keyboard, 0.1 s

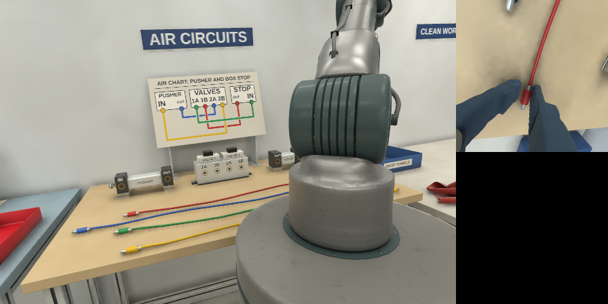R 431 352 960, -10 94 31, -26 -33 91, 20. Base. Camera 1230, -2 24 97, 100 8 0

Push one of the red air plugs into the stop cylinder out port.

> f1 x3
